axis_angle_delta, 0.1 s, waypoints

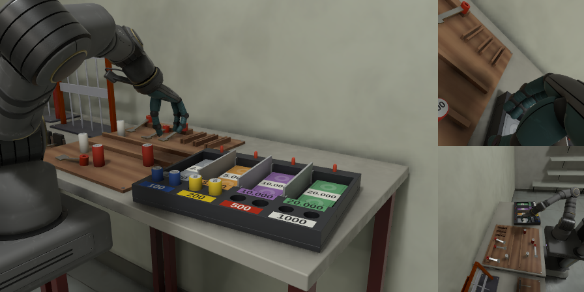R 391 -39 99, 1 0 -100, 99 -15 1, 34, tips 13 16 104, 18 62 105, 3 63 106. Base. Camera -234 -670 324, 76 59 -29, 61 -79 -1

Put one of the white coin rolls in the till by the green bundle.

position: 0.9 7.1 -0.2; rotation: 0.70 -0.70 0.16 0.7; gripper: 3.3; thumb: 0.0 0.0 0.0; index: 0.0 0.0 0.0; middle: 0.0 0.0 0.0
base: 0.0 0.0 0.0
